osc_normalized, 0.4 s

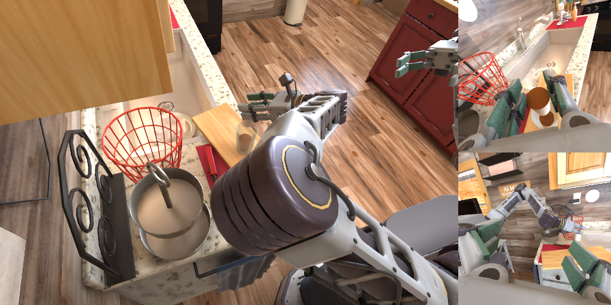R 463 -58 372, -28 96 -7, 89 23 -41, 112. L 612 333 230, 70 54 -47, 62 -79 1, 42. Camera 123 589 742, 55 -22 -81, -33 -94 4

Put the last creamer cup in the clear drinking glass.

[0.000, -0.002, 0.000, 0.000, 0.000, 0.000, -1.00, -0.021, 0.006, -0.175, 0.000, 0.000, 0.000, 0.33]
